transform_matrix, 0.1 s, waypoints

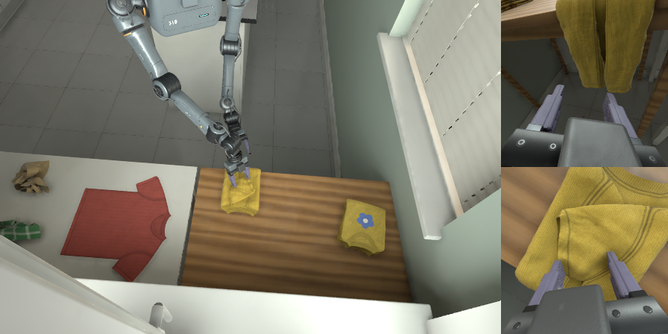R 633 -4 802, 36 7 -93, 20 -98 0, 66. L 443 98 698, 93 -8 -35, -22 -90 -38, 61. Base. Camera 1299 -343 2093, -46 27 -84, 43 90 5
right matrix: 0.910 0.198 0.365 0.633 0.185 -0.980 0.070 -0.004 0.372 0.003 -0.928 0.802; gripper: 0.066
left matrix: 0.283 -0.219 0.934 0.443 -0.428 -0.900 -0.081 0.098 0.858 -0.377 -0.349 0.698; gripper: 0.061
base: 0.000 0.000 0.000

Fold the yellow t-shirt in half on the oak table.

right matrix: 0.907 0.198 0.372 0.633 0.184 -0.980 0.073 -0.004 0.379 0.002 -0.925 0.802
left matrix: 0.316 -0.233 0.920 0.435 -0.433 -0.898 -0.079 0.101 0.844 -0.373 -0.384 0.701; gripper: 0.077
